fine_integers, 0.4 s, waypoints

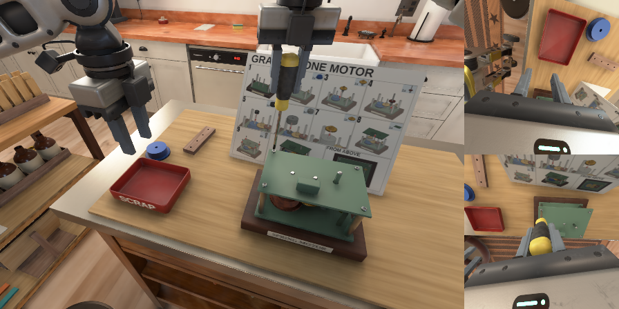R 509 54 293, 0 0 -100, 28 -96 0, 29. L 360 284 223, 0 0 -100, 100 2 0, 38. Base. Head 18 41. Camera 120 26 456, 72 24 -66, 31 -95 0
50923,5362,29334,-31078,-4478,-15,2885,36027,28408,22334,21982,22375,-18,3841,0,0,0,3174,7153

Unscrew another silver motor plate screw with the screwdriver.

50968,5347,29378,-29622,10473,-22,1892,36031,28410,22291,21982,22374,-18,3841,-2,2,3,3178,7149
